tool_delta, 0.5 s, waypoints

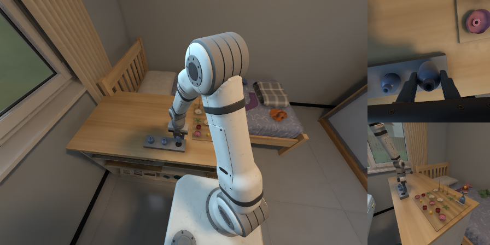R -28 671 406, 0 100 0, 98 0 -20, 39. Base. Camera 757, 0 79 61, 100 0 0

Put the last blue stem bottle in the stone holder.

R480499511500500500462
